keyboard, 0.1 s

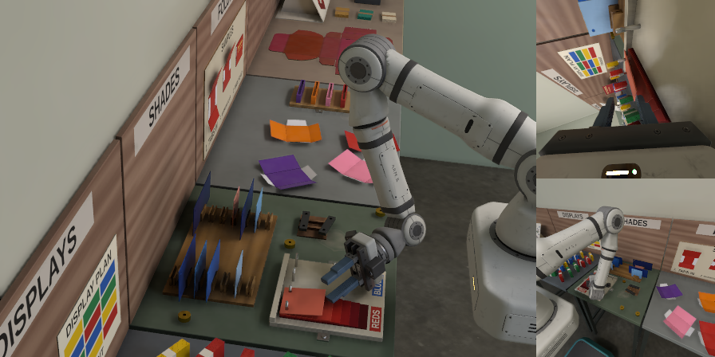R 180 1006 1276, -73 26 -63, 29 96 5, 40. Base. Camera 1067, 3 51 86, 100 -5 0

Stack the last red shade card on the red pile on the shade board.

> d2 r2 w3 i1 q1 j1 x26
